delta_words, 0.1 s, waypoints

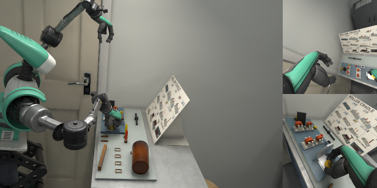R -87 742 1425, -8 99 12, 81 0 58, 22, tips 15 28 125, 24 65 126, 6 65 126, -10 40 66, -21 39 59. L -164 303 1555, 0 100 0, -67 0 -74, 37, tips 15 -21 124, 24 -73 125, 6 -73 125, -10 -40 66, -22 -39 59. Base. Camera 1648, 4 35 93, 99 -10 0

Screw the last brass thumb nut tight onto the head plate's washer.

R left 1 up 1 away 1 cw 7 close 17t501517495i499493498m500491497r500500497l500500497 L right 0 tipaway 1 open 1t501500500i500500500m500500500r500500500l500500500 B500500500
